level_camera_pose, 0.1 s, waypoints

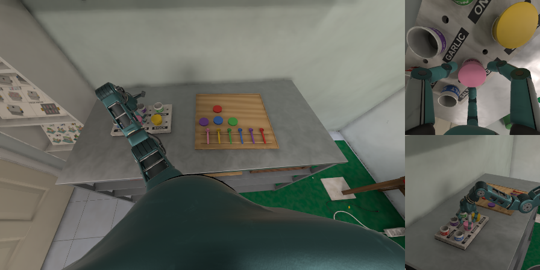R -357 568 467, 1 100 1, 21 0 -98, 66, tips 0 -42 152, 36 21 152, -35 20 152. Base. Camera 639, 0 84 54, 100 0 0
R411642367501600501521500402066t500500500i500500500m500500500 B500500500

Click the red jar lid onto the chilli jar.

R411642367501600501521500402069t500498500i501500500m499500500
